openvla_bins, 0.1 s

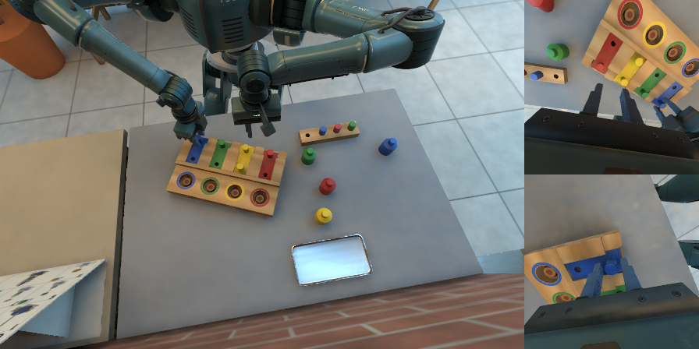R -206 -119 781, 1 39 92, 25 -89 37, 32. L -12 -116 653, 2 38 92, -100 10 -2, 32. Base. Camera 728, -3 -39 -92

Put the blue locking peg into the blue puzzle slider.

128 128 128 128 128 128 75 128 128 128 128 128 128 75 128 128 128
